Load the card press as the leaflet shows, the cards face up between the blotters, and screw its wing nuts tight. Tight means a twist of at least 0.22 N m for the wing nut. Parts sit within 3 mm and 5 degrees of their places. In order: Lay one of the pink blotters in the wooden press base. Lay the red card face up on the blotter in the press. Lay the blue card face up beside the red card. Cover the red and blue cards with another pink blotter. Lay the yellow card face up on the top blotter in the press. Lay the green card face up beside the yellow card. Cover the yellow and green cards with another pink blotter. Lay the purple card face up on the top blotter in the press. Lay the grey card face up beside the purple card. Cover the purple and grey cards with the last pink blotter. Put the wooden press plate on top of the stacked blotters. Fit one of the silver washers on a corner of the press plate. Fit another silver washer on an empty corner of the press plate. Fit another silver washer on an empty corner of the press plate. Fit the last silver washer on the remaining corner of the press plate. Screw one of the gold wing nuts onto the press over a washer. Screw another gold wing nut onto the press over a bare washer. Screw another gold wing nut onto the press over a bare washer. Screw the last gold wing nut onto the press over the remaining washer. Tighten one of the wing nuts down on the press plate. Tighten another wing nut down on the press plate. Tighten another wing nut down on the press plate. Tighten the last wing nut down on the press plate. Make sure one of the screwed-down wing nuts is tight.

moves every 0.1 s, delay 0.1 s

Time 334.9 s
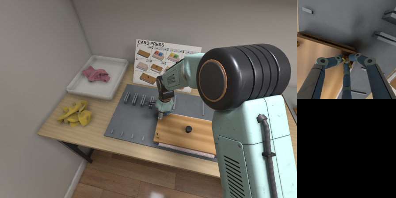C552 R517667351500600501548499587011t500487645i513507646m489507645e535542293

R497502500501555500500
R497503500501556500500
R498503501500555500500
R498502501500555500500t501511495m510493495
R499502501501555500500
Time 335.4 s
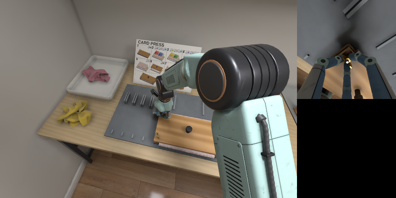C552 R516667351501600500600499495011t500488645i515504645m490508645e535542293

R500502501501555500500t501510495i482493491
R500502501500554500500t501510495i481495491m510492494
R500503500500555500500t501510495i481496491m509491494
R501503500500544500500t502510495i480497491
R501502499500521500500t502510495
